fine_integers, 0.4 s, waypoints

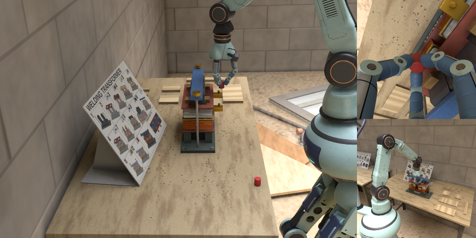R 349 -178 192, 1 1 -100, 98 -18 1, 13, tips 0 -13 146, 13 7 146, -13 8 146. Base. Camera 655 1386 802, -8 -90 -43, -99 11 -4
34903,-17761,19192,-24128,-20114,-216,1276,0,-1324,14593,1291,705,14588,-1317,758,14590,0,0,0

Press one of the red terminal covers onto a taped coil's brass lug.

35165,-21321,18116,-24186,-20152,-104,17,0,425,13626,-1009,-495,13088,925,-512,13053,-1,-2,0
